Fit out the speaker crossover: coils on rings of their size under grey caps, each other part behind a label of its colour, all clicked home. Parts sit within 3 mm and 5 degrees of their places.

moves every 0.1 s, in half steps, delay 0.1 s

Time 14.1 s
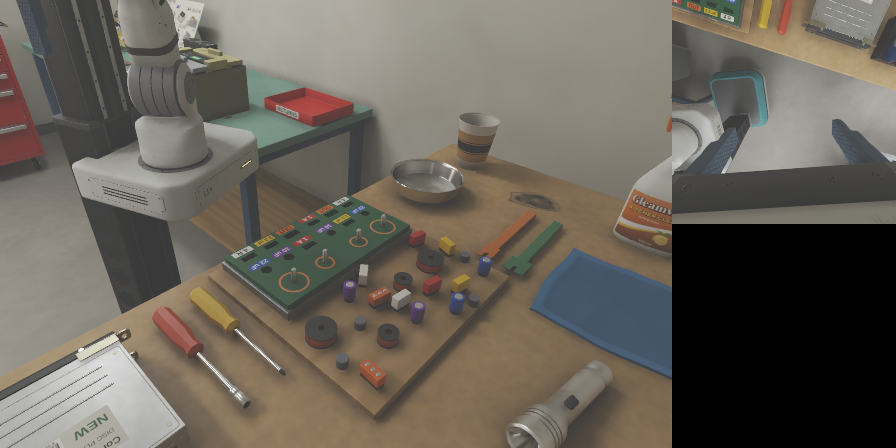C534 R409529373500600500461500408110e411467466

hold
R509504497
R520510495500498500460
R541522488500496500460
R564536480500494500460
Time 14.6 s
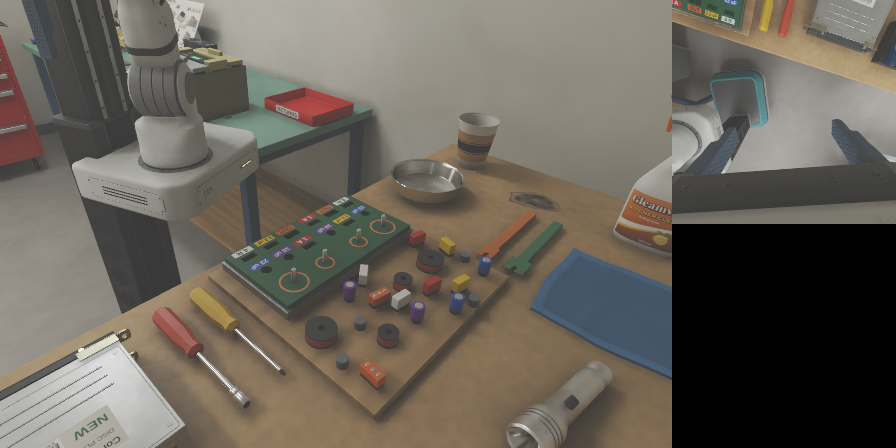C534 R412531372500600500462500408105e411467466

R581544477500492500460
R588546476500492500462
R588546476500492500500
R588548473499492499500
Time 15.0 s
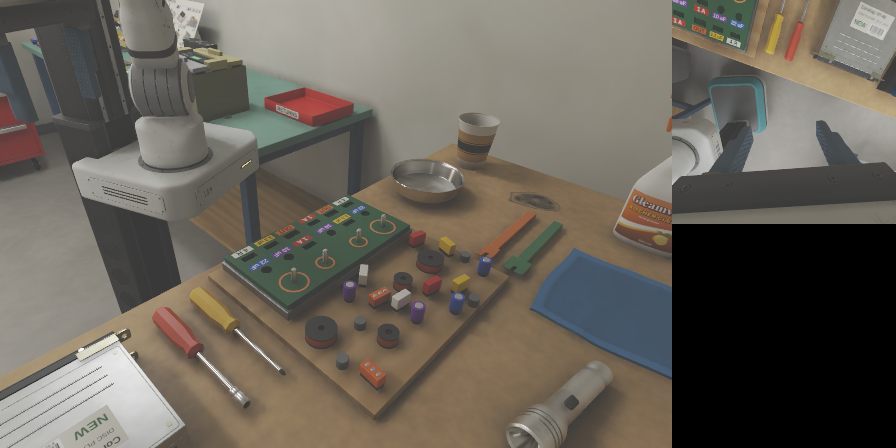C534 R432542367500600500468500405064e416469457

R588548473499492499500
R590546475500492500500
R590546475500492500500
R588548473500492497500
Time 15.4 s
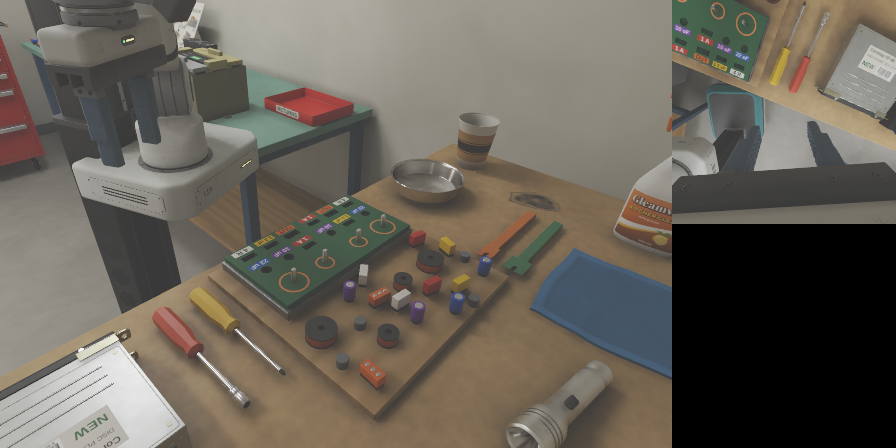C534 R451552361499600500474500404053e423473448

R587548475500490497500
R587546475499490499500
R590546475499492499500
R590548475500492500500
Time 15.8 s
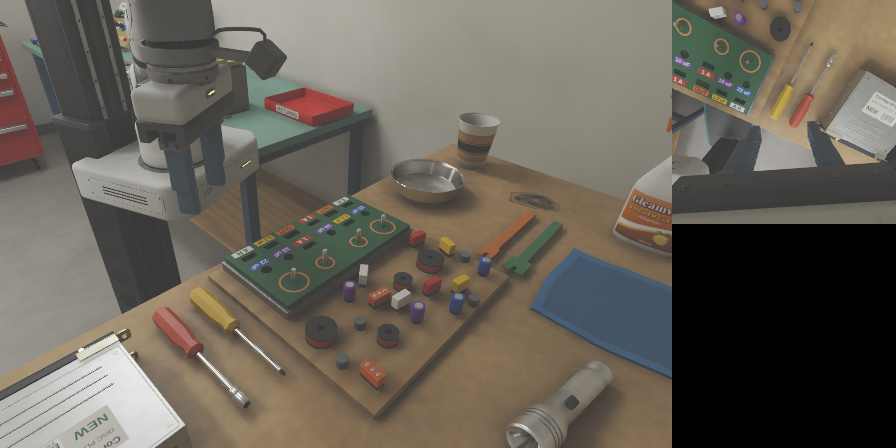C534 R468561356500600500480500402053e430478440

R587552475500492500500
R584554475499492499500
R578560477499494499500
R571570479499494499500
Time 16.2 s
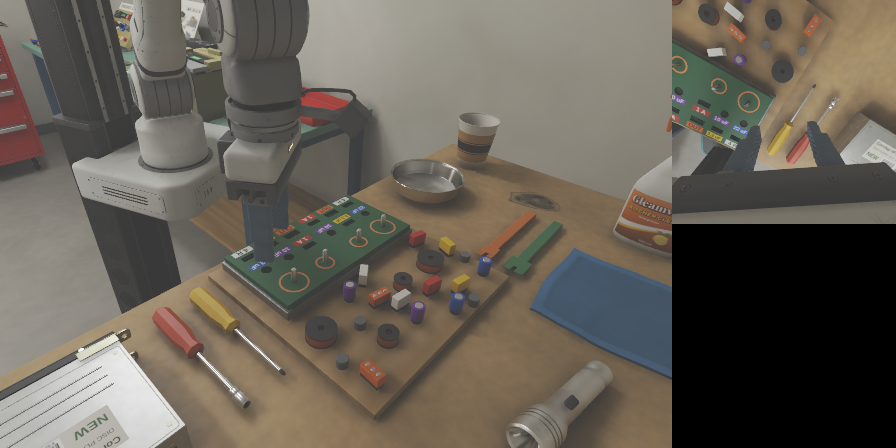C534 R489574350500600500486500401053e444489428

R557574484500494500500
R540572489
R521560493499498499500
R509542497
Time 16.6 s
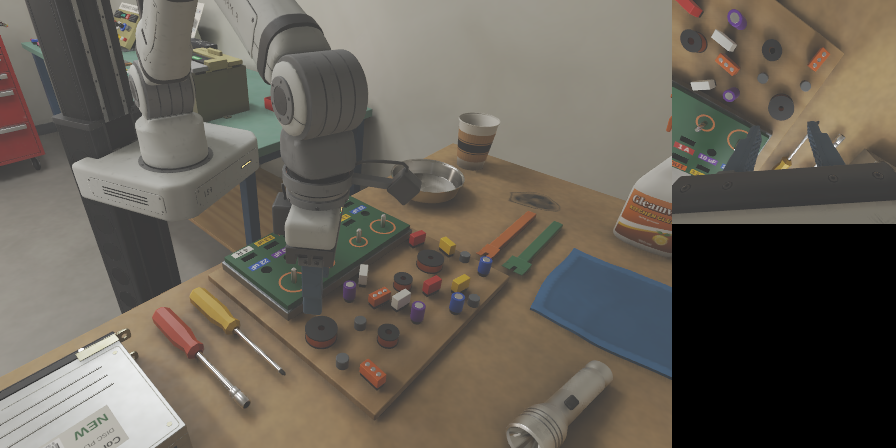C534 R498590347500600500489500401053e451498421

R503520500
R500506500
hold
hold
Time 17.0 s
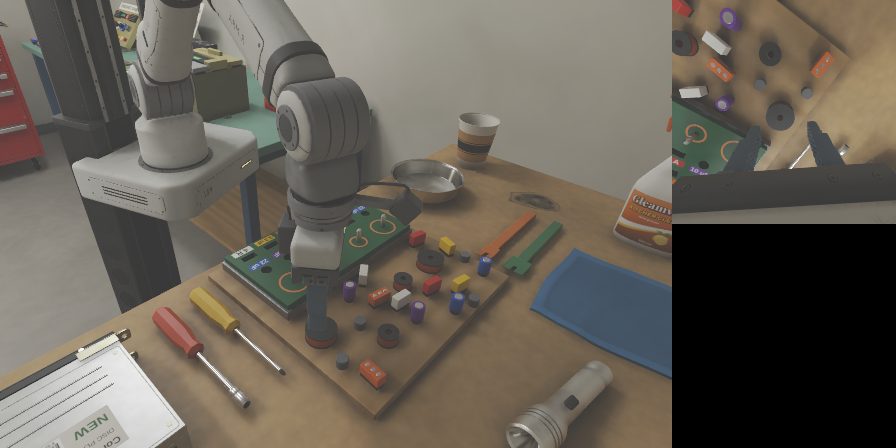C534 R498593347500600500489500401053e452499421

R500502503
R500516506
R501532510
R501542507
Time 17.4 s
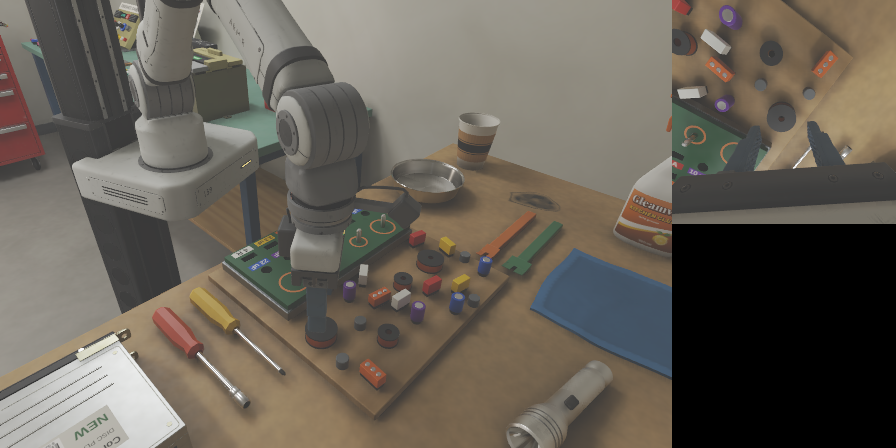C534 R498596348500600500489500401053e452499420

R501542501
R500538500
R500532500
R499520501
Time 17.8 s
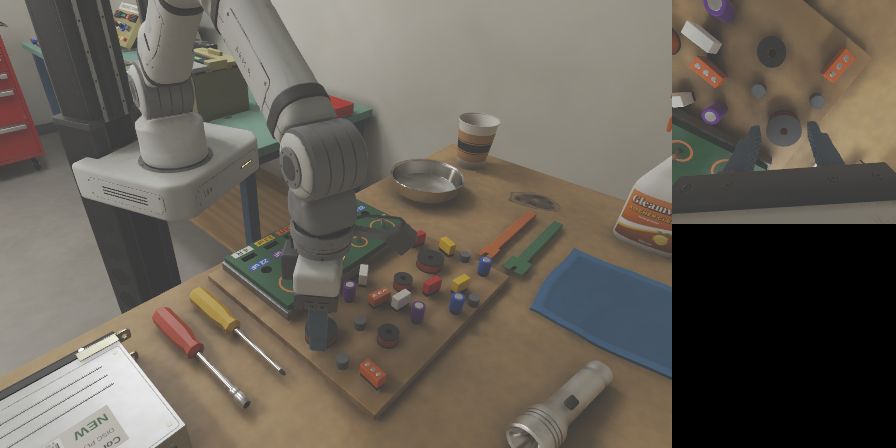C534 R499605349500600500489500401053e454502418

R500510500
hold
hold
R500498500500500500460
R500498500500500500460
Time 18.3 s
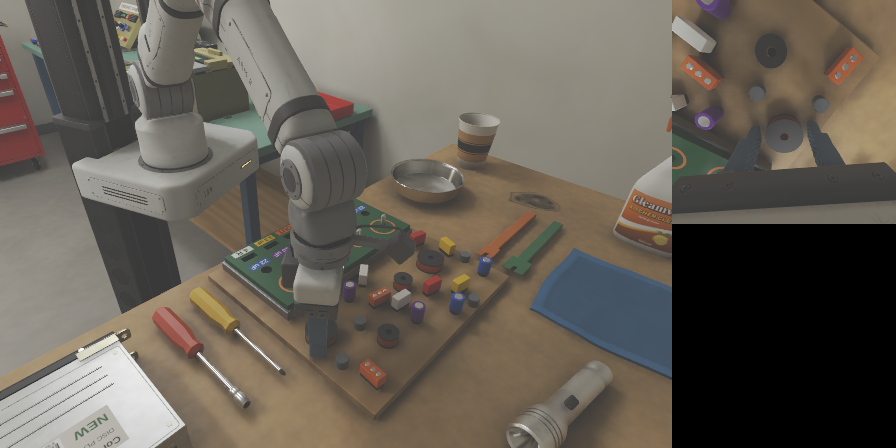C534 R499606349500600500489500401053e454503418

R500498500500500500460
R500500500500500500460
R500500500500500500490
R500500500500500500490
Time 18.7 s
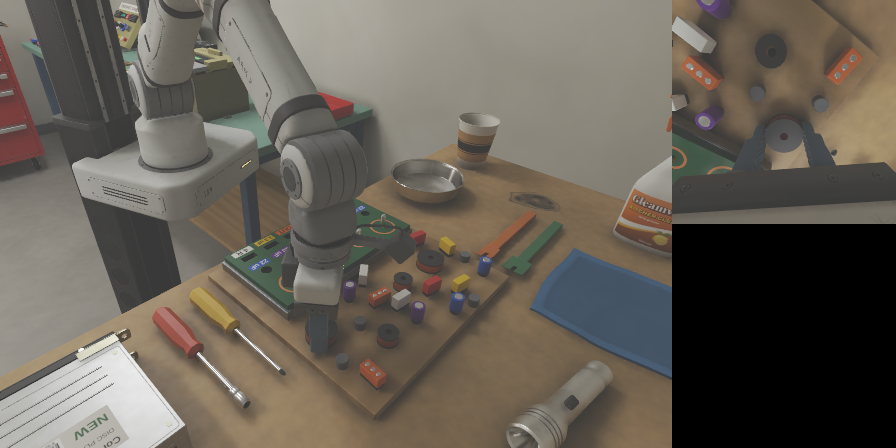C534 R499606349500600500489500401040e454503418

R500498500500500500490
R499486501
R497470503
R493446513
R487430524
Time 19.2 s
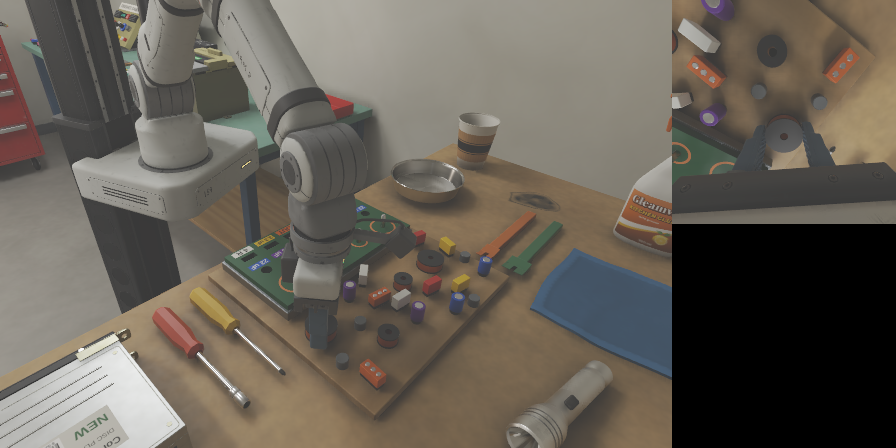C534 R498602349500600500489500401040e452499420

R477438545
R466458560500498500500
R463478566
R466492563
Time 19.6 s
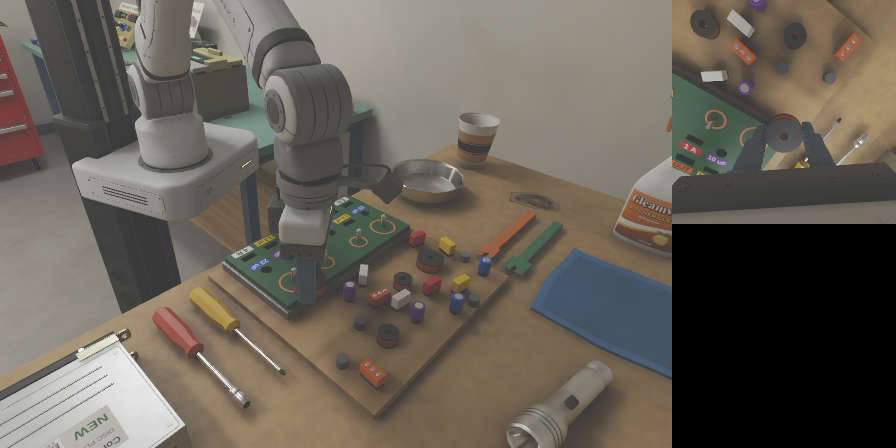C534 R493590359500600499490499401040e446488431

R475502546
R484504527
R493504510
hold
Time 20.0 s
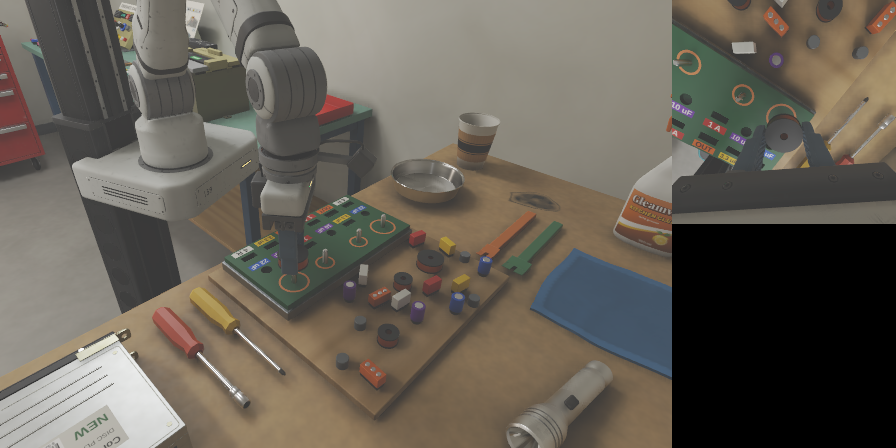C534 R488590368500600499490499401040e444484435

hold
R500498500
R500500500
R501508501
R504516501
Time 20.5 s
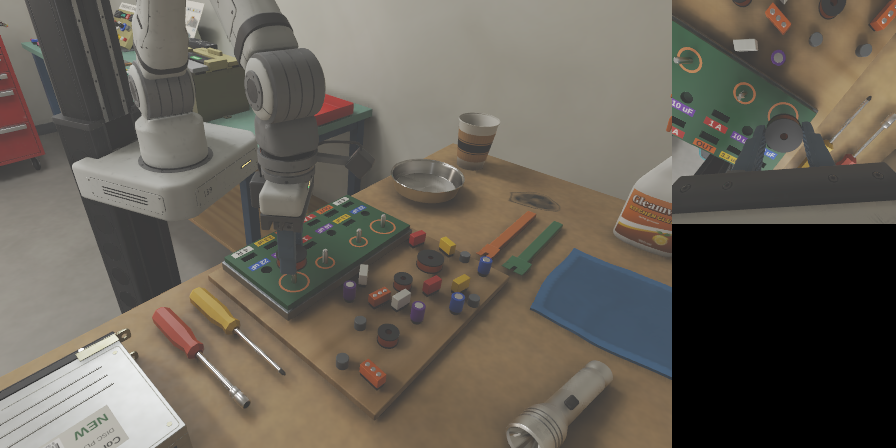C534 R488591368500600499490500401040e444484435

R504518501
R500518500
R500520500
R500522500
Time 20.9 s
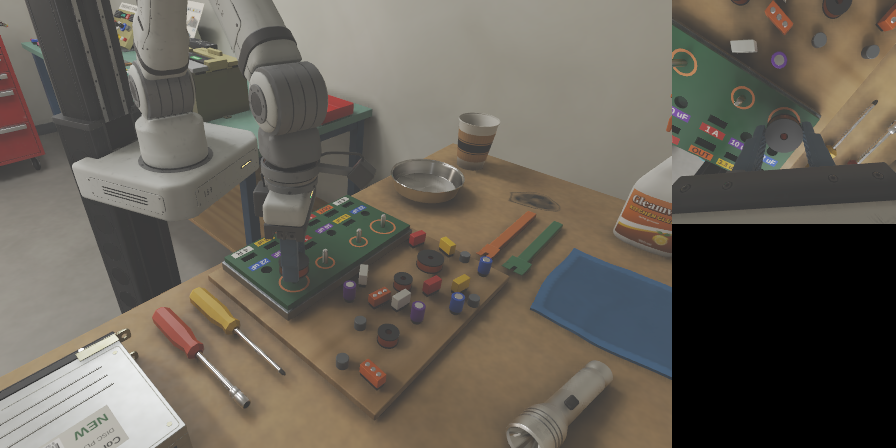C534 R489595368500600500490500401040e445486433

R500520500
R500514500
R500508500
R500506500
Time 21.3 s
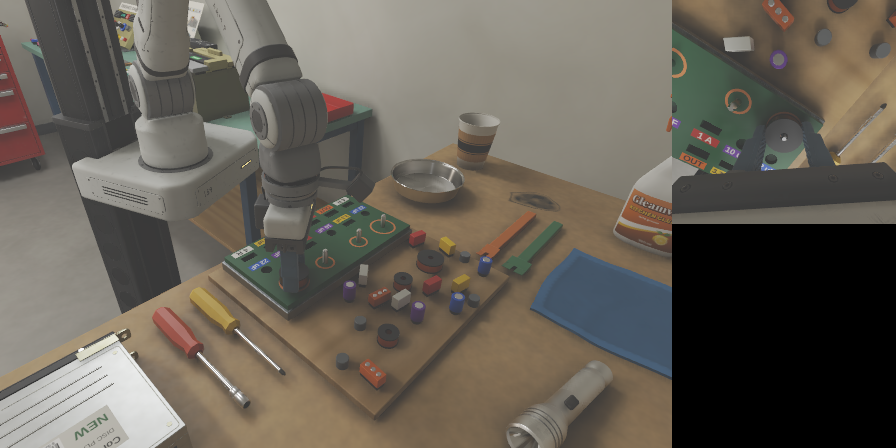C534 R489599368500600500490500401040e446487432

hold
hold
R500500500
R500498500500498500510
hold
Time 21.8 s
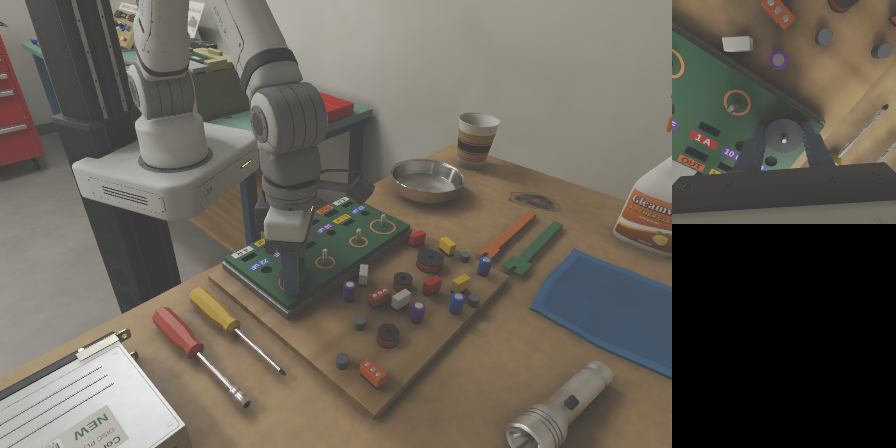C534 R489600368500600500490500401040e446487432

R500498500500500500500
hold
R500496500
R500484500
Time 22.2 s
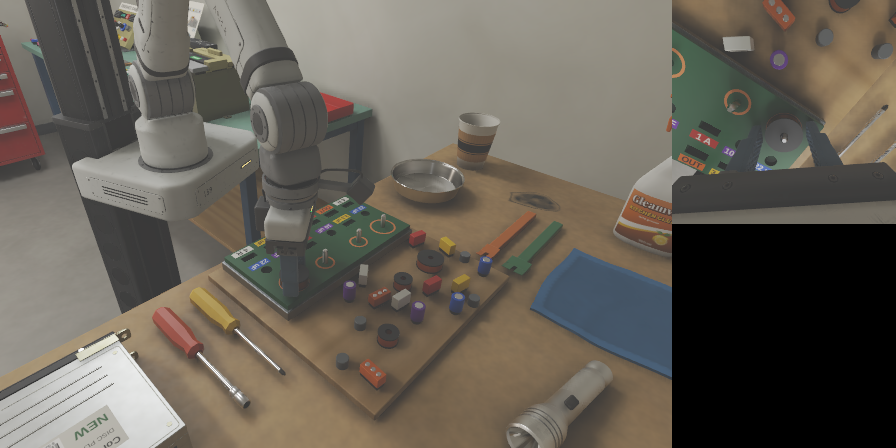C534 R489599368500600500490500400050e446487432

R500468500
R500450500
R507440496500498500488
R529448481500492500500
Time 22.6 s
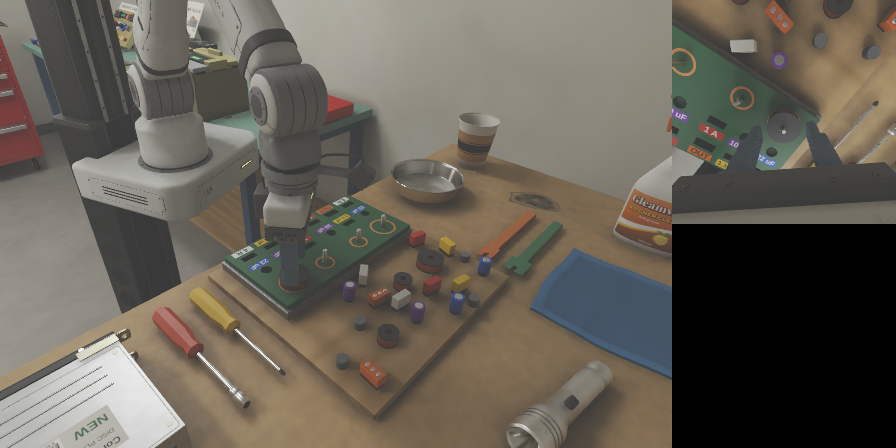C534 R489593368500600500490500400050e444485434

R554466464501488501500
R577486451501484501500
R587498444500480500500
R587510444500478500500
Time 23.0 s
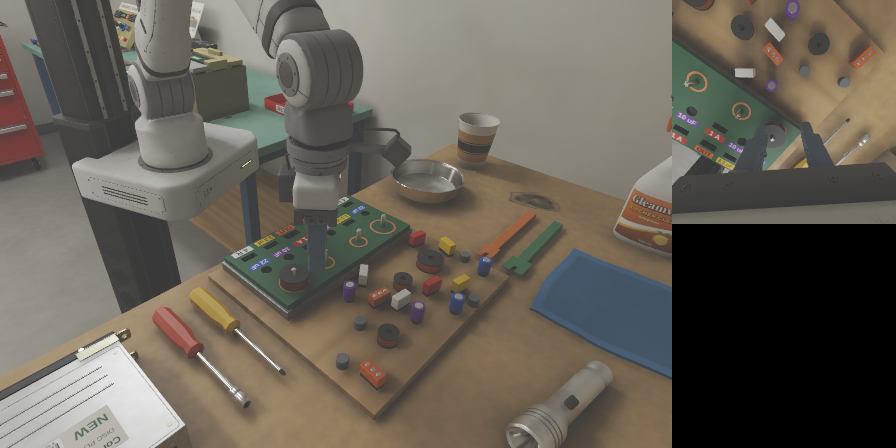C534 R502585360499600500500500400038e452493428

R583522445499480499500
R567540455499484499500
R549552470499488499500
R526546484
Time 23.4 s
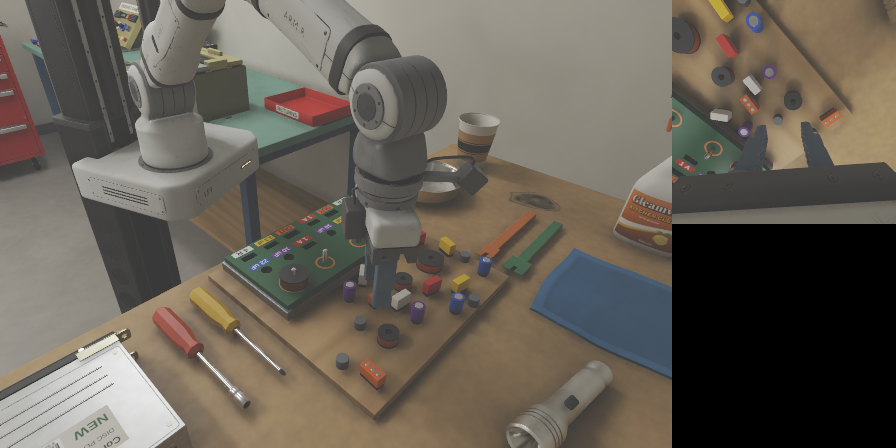C534 R518591349499600500514500401038e463509419

R510532493
R501514499
hold
hold
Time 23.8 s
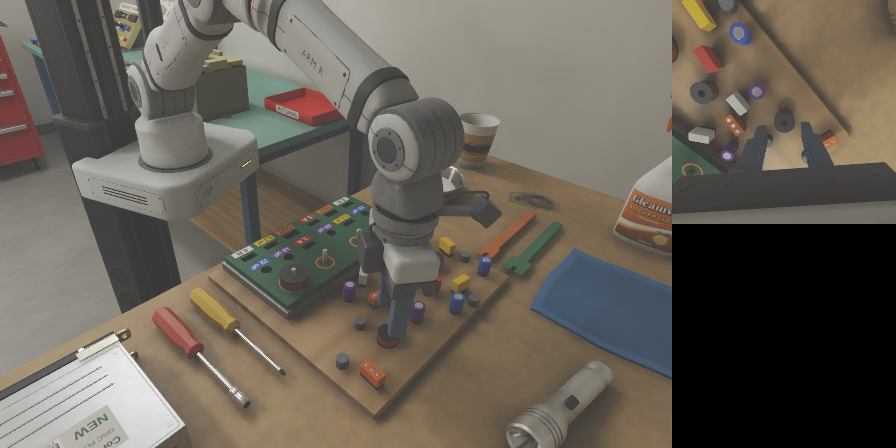C534 R520597348500600500516500401038e464511418

hold
R499518499
R497534497
R497540497
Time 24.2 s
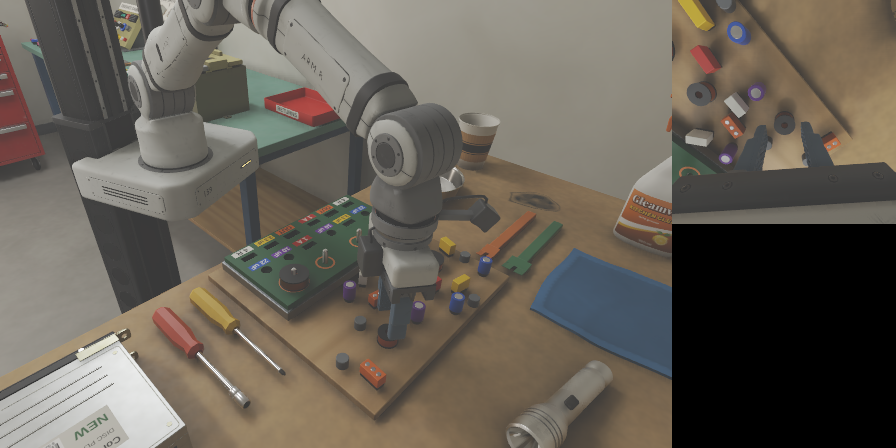C534 R520601347500600500515500401038e465513417

R499530499
R499518501500498500500
R499510501
hold
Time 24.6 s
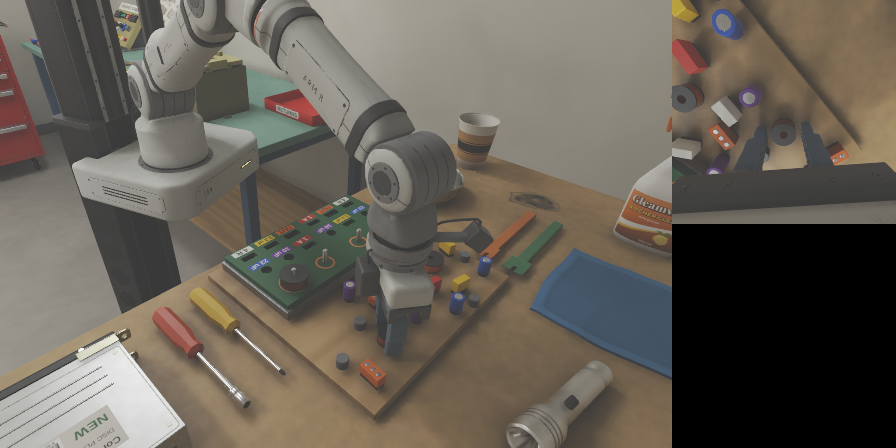C534 R520606347500600500516500401038e465514416

R500500500
R500498500500500500461
hold
hold
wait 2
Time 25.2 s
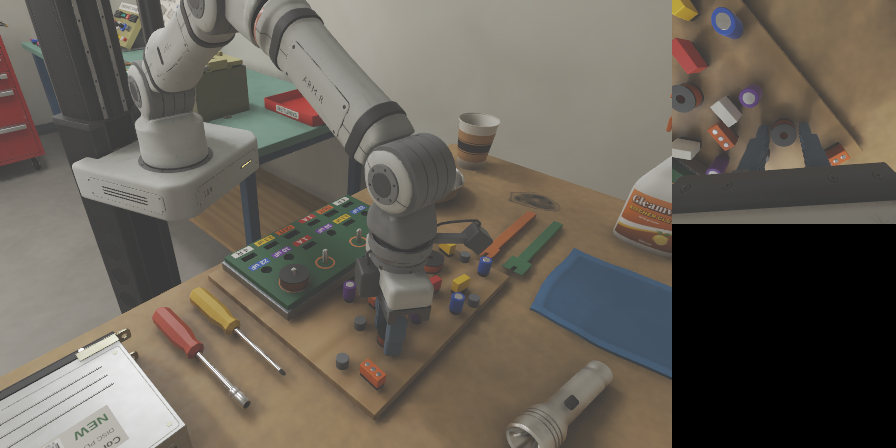C534 R520606347500600500516500401027e465514416

hold
R500498500
R500486500
R497468506
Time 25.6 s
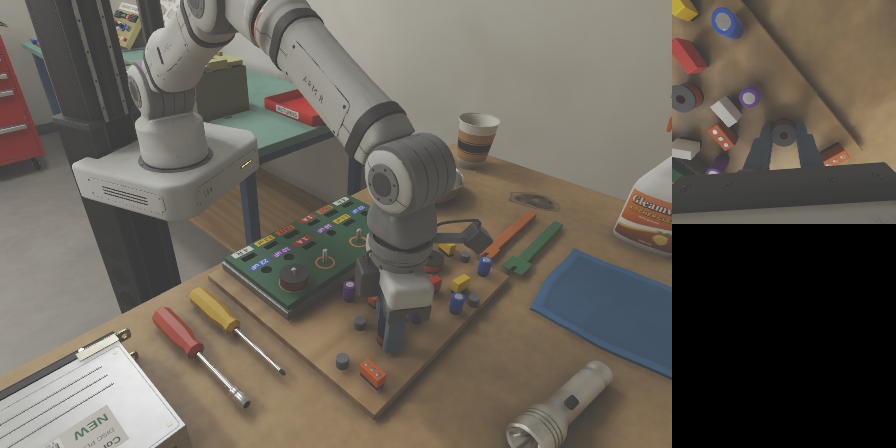C534 R520605347500600500516500401026e465514416

R488446520
R477434536
R462442556
R451460573
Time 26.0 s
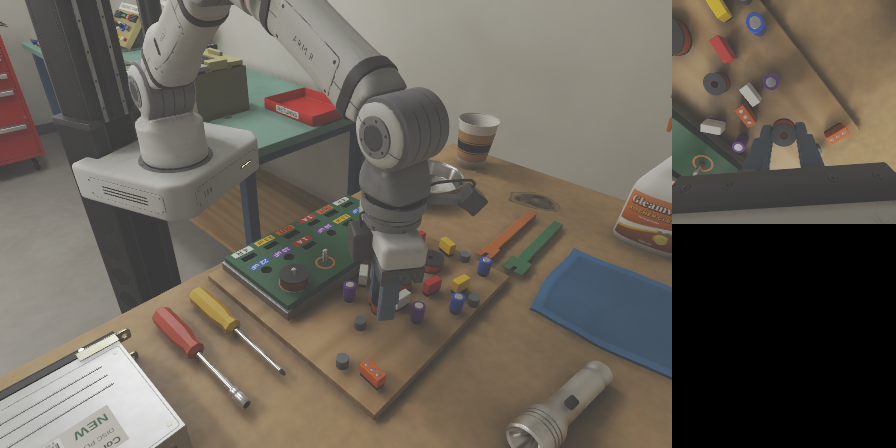C534 R515593355500600499516499401026e460502423

R445478584
R443490585
R448498578
R455502566
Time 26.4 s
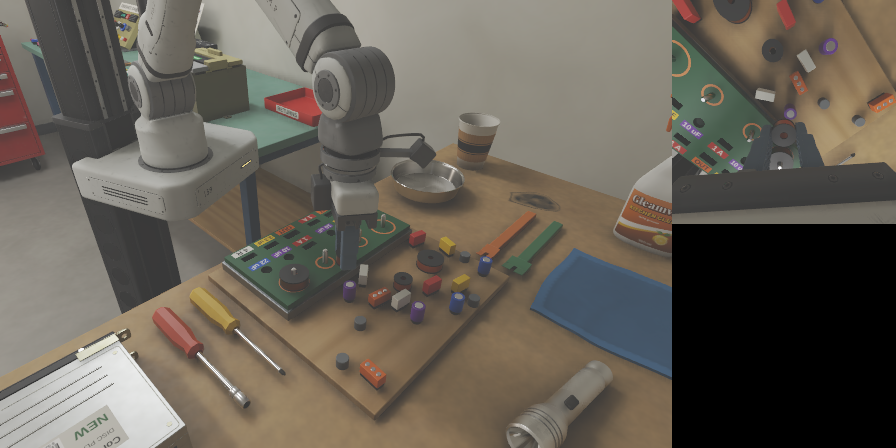C534 R504590372500600499516499401026e451487436

R469504546
R483506528
R493504513
hold
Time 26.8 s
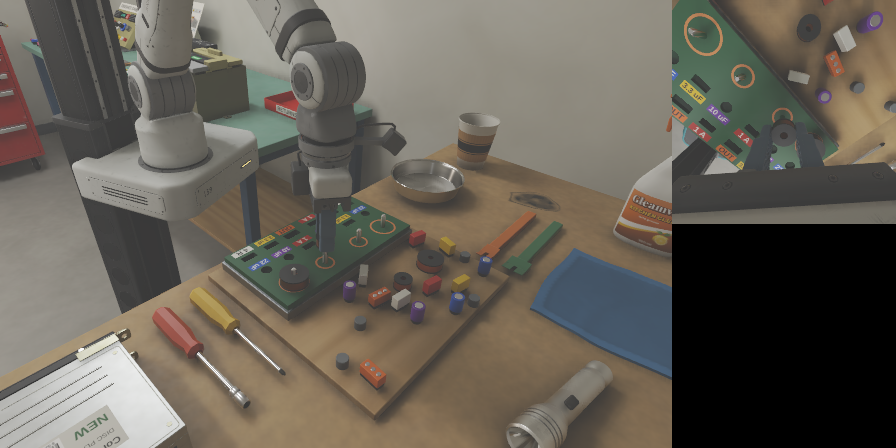C534 R499591379500600500516500401026e448483440

hold
hold
R501508499
R503516500
R503520500
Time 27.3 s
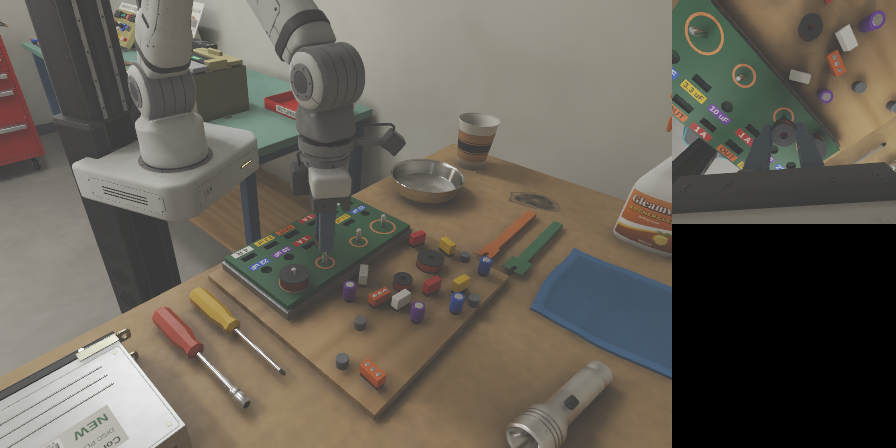C534 R499592379500600500516500401026e448484440

R500518500
R499520501
R500524500
R500520500
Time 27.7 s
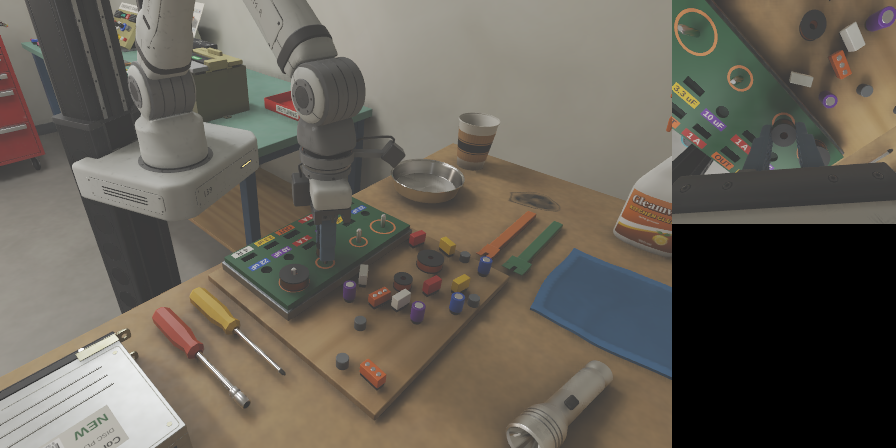C534 R499597379500600500516500401026e450485438

R500514500
R500510500
R500508500
hold
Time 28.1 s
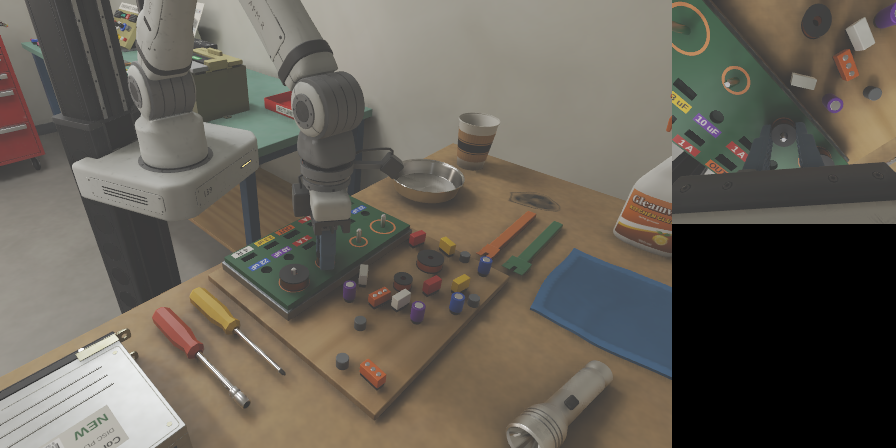C534 R499600379500600500516500401026e450486437

hold
R500502500
R500500500500502500511
hold
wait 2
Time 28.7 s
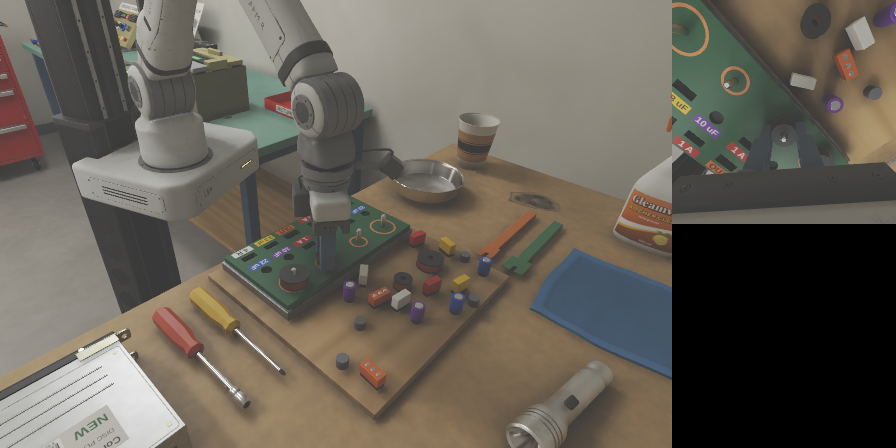C534 R499600379500600500515500401034e450486437

R500496500
R500486500
R500474500
R501456499
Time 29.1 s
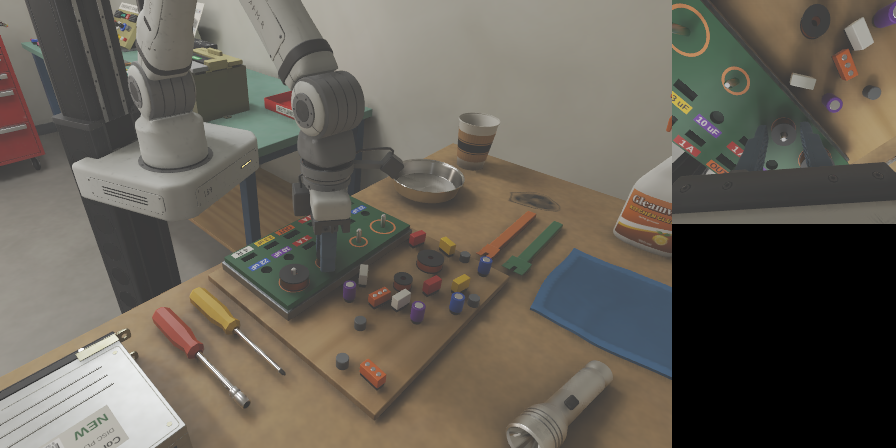C534 R499599379500600500515500401037e450486438

R507446499500498500503
R524456496500492500500
R547476491500488500500
R570492486501482501500
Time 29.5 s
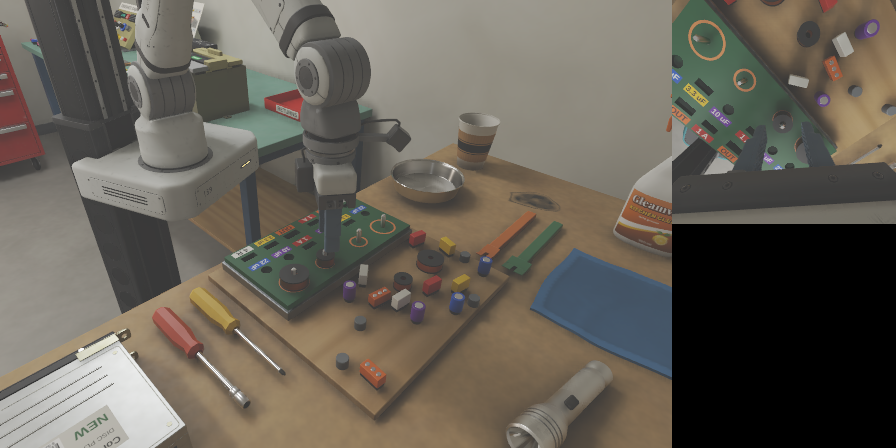C534 R503588379500600499519499402040e450484440

R587500483500478500500
R591508482500476500500
R584516483500478500500
R562530487501484499500
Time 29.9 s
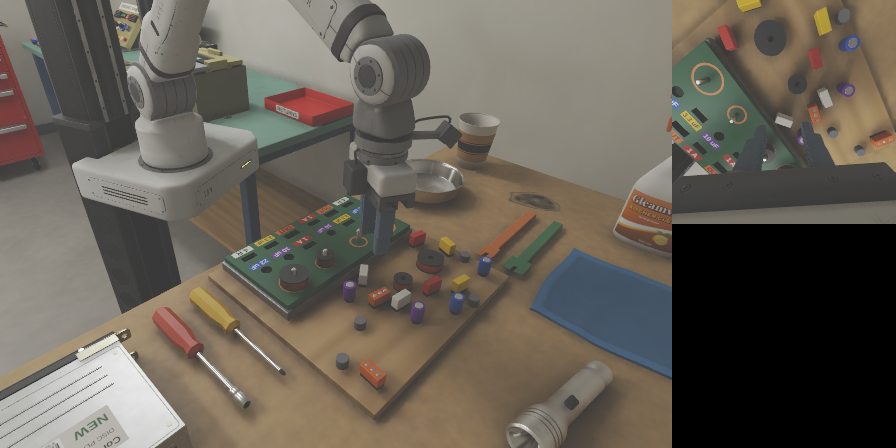C534 R521589375499600500535500406040e462494434

R538538494500490497500
R514534497
R504524499
R500514500500500500500
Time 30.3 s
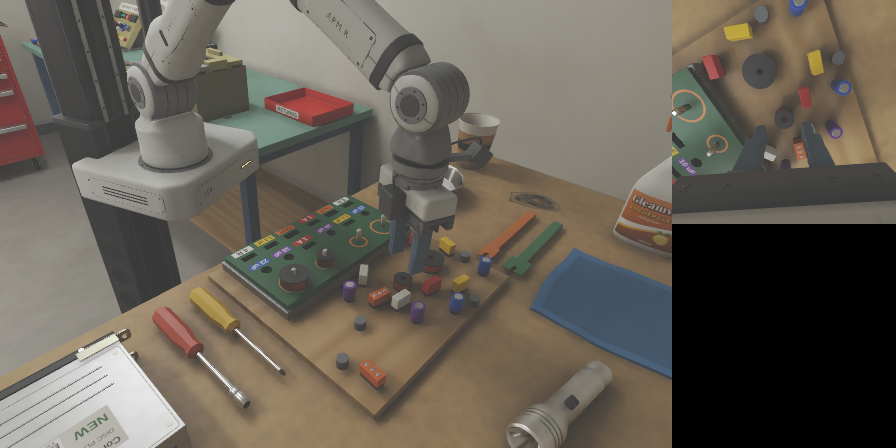C534 R528596373500600500541500409040e466499432

hold
hold
hold
hold
R500516500
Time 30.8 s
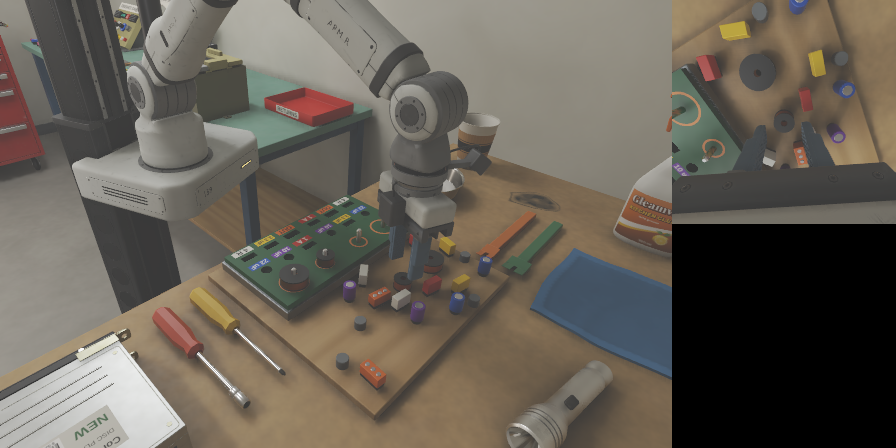C534 R528597373500600500541500409040e466500432

R500534500
R499538499
R497530500
R499518501
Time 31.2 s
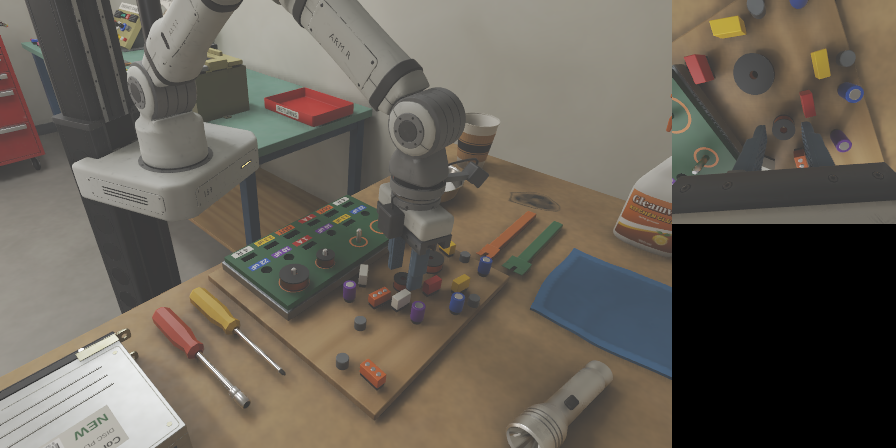C534 R528604373500600500541500409040e468502430

R500508500
R500502500
R500500500
R500500500500500500460
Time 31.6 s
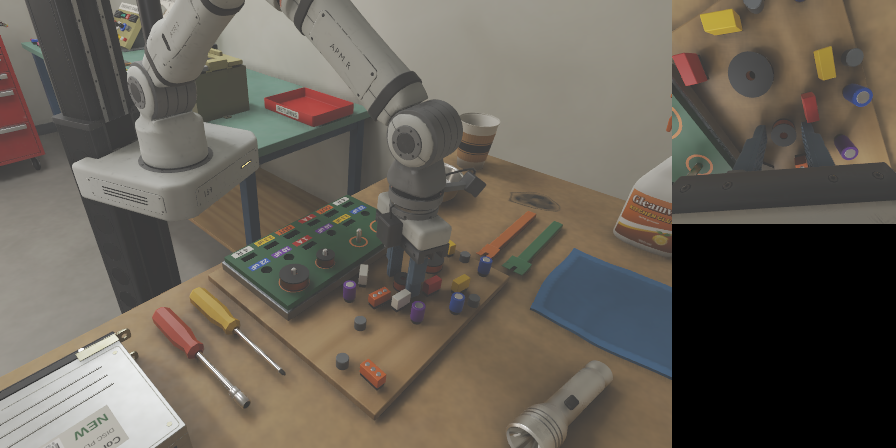C534 R528606373500600500541500409040e468503430

hold
hold
hold
hold
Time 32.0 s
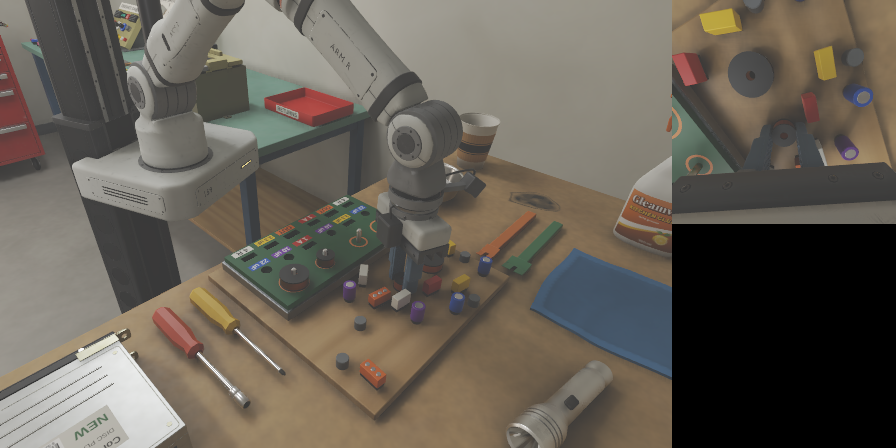C534 R528606373500600500541500409025e468503430

hold
R499492501
R499478501
R494456508
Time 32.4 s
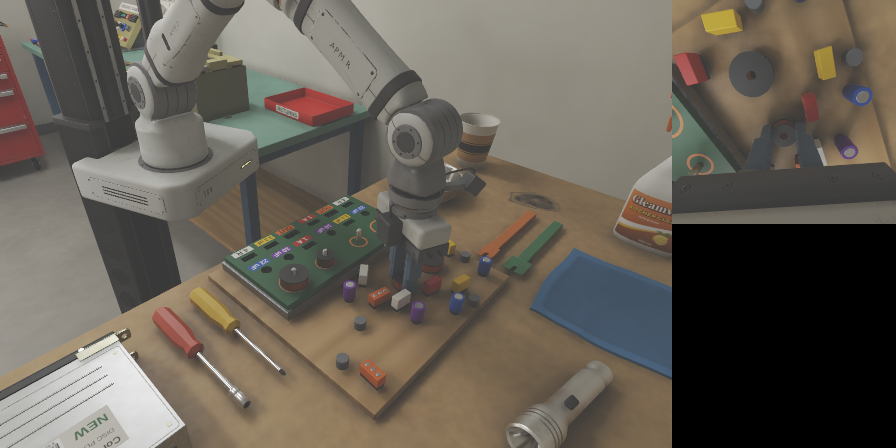C534 R528604373500600500541500409025e468502430

R484434518
R470434538
R454450556
R446474565
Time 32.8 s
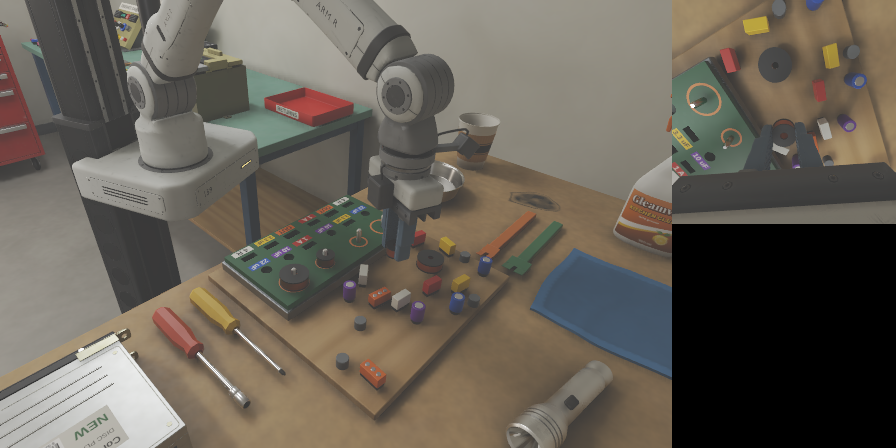C534 R522591381500600500541500409025e460491438

R446490565
R457500553
R472504535
R486506517
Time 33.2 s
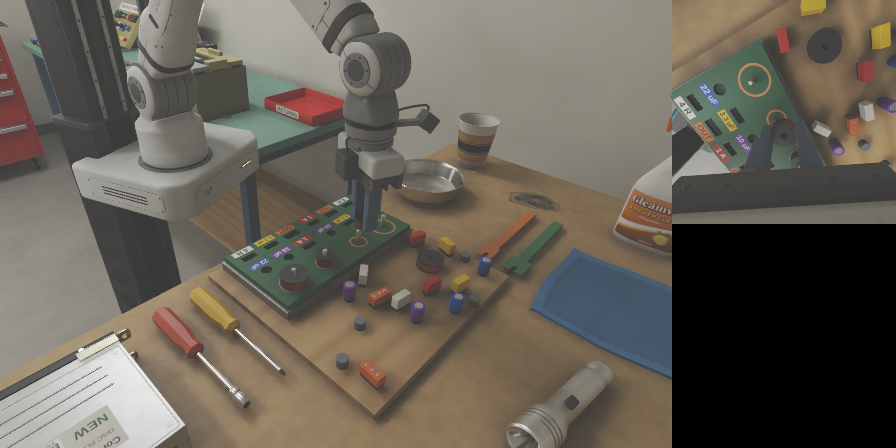C534 R513591392500600500541500409025e453483446

hold
hold
hold
R500508500
R501514501
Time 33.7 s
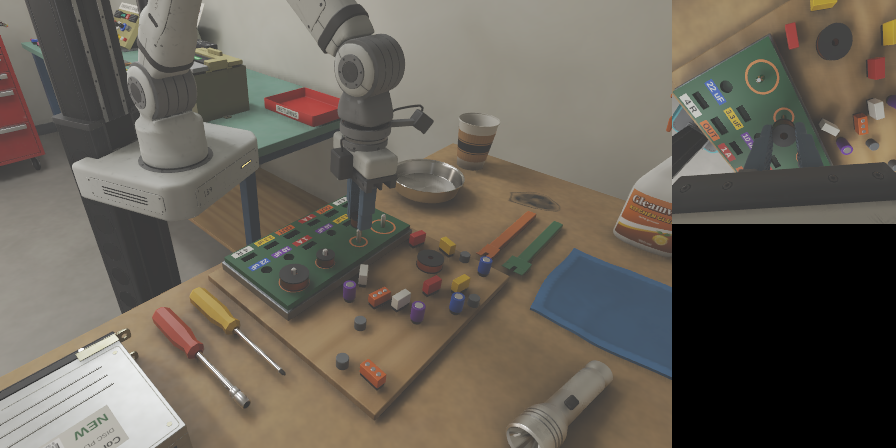C534 R512592393500600500541500409025e453483446

R501518501
R500518500
R500522500
R500524500
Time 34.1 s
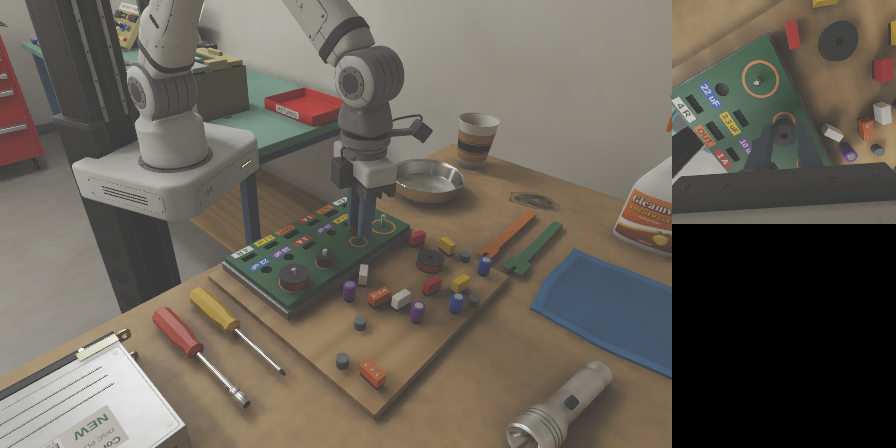C534 R512596393500600500541500409025e455484444

R500520500
R500514500
R500510500
R500506500
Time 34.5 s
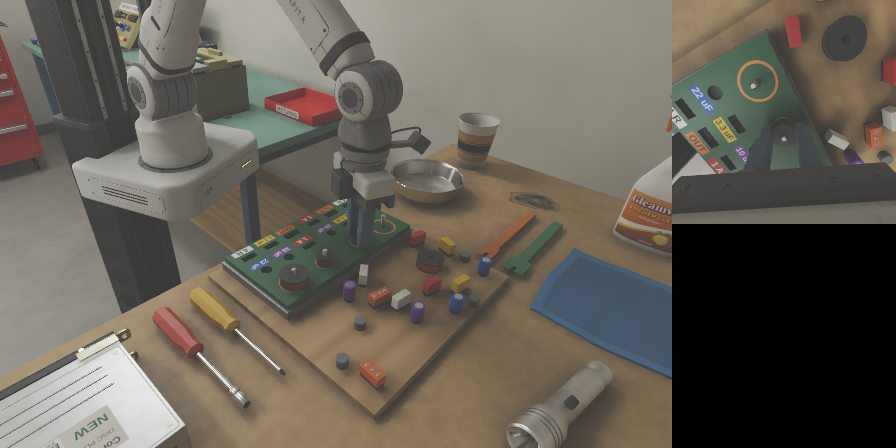C534 R513600393500600500541500409025e456486443

R500504500
hold
hold
R500502500
R500500500500500500512
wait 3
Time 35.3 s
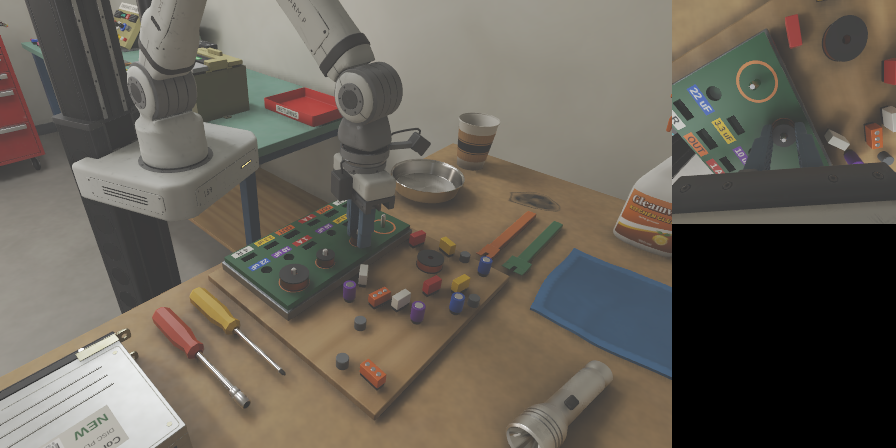C534 R513600393500600500541500409028e456486443

R500498500
R499486499
R500472500
R500454500
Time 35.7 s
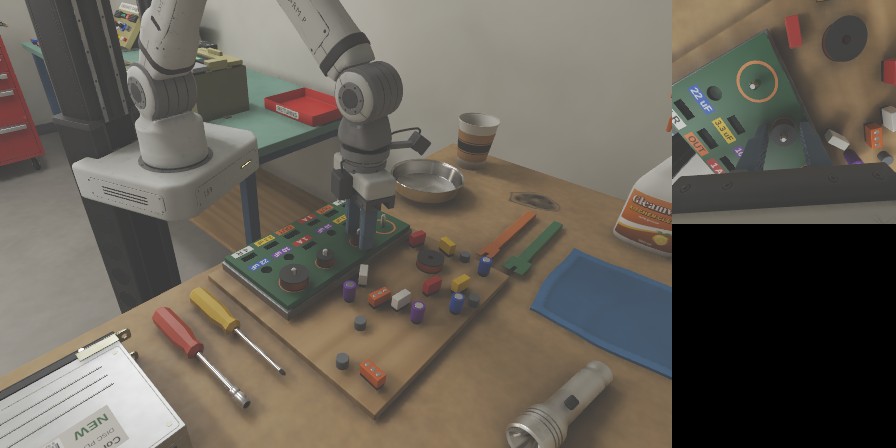C534 R512598393500600500541500409037e455485444

R507446499500500500516
R526458495500498500500
R547476488500494500500
R570492483500490500500
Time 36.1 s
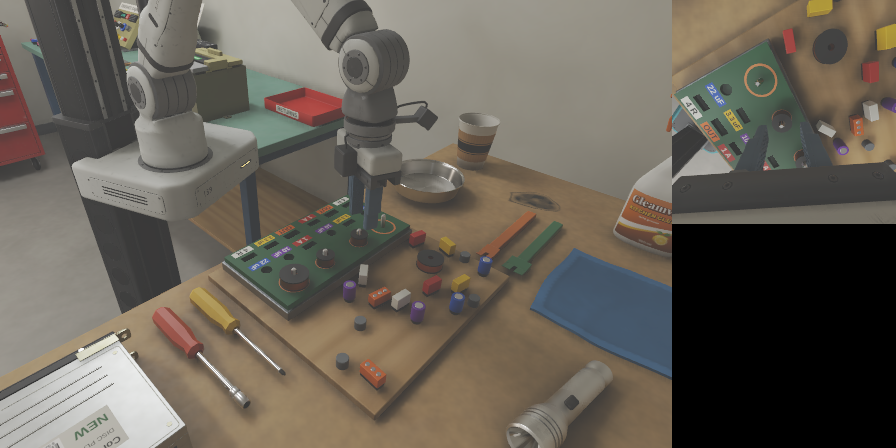C534 R516588392500600500542500409043e456484445

R585500479500488500500
R590506478500488500500
R582514482500490500500
R560528487500492500500
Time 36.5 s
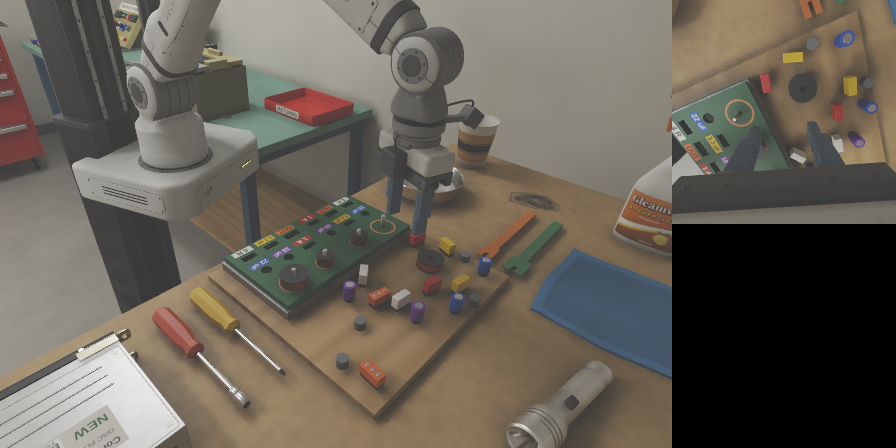C534 R534589387500600500549500413053e468495440

R534540492
R513536496
R504526499
R500512500
